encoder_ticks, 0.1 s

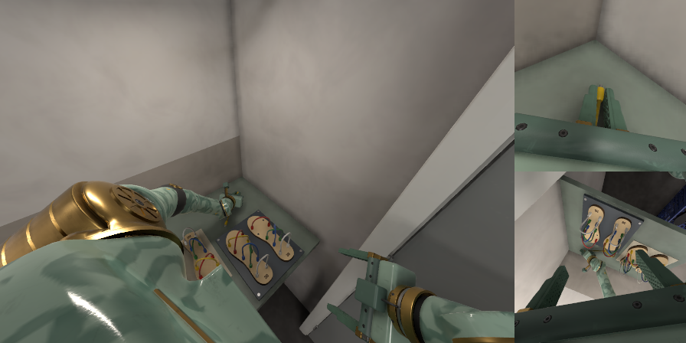R joints 75 32 -90 134 71 -68 7, 311 37 305, 18 63 -76, -83 -32 -46, 100. L joints 27 50 -71 49 -35 -37 -26, 468 606 18, 74 48 -47, 54 -84 0, 11. Torso joints 462. Base. Head 46 39. Camera 91 62 707, 54 56 -63, 72 -70 0
2902,2409,1022,3571,2854,1273,2126,100,2358,2618,1244,2606,1647,1633,1751,11,462,0,0,2048,2569,2492

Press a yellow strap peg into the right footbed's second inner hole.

2902,2410,1022,3571,2854,1273,2126,100,2348,2716,1258,2777,1779,1579,1648,0,462,0,0,2048,2568,2492
